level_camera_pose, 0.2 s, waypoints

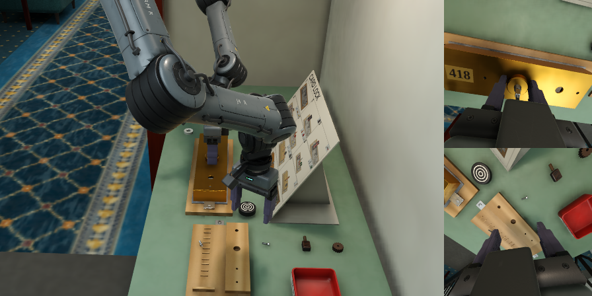R 85 718 843, -1 100 0, 86 1 -52, 74. L -12 776 1158, 0 100 0, -2 0 -100, 46. Base. Camera 849, 1 54 84, 100 -2 0
R521680461499600500586501448074 L497694539500600500498500400046 B500500500

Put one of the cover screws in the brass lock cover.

R523682461499600500579501438034 L497689540
